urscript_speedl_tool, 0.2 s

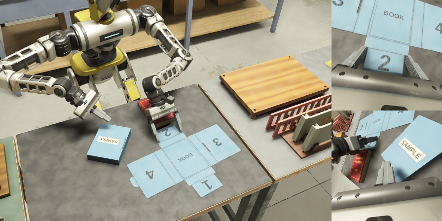R -214 924 880, 78 58 -22, -51 41 -76, 0. L 28 986 866, 33 76 -55, -86 0 -51, 98. Base. Camera 1804, 1 70 71, 100 -2 0

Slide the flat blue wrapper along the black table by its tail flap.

speedl(in_tool([0.000, 0.000, 0.000, 0.00, 0.00, 0.00]), a=5) # right
rq_move(255) # right
speedl(in_tool([-0.005, 0.016, -0.005, 0.02, 0.01, -0.03]), a=5) # left
rq_move(0) # left
set_base([0.000, 0.000, 0.00])
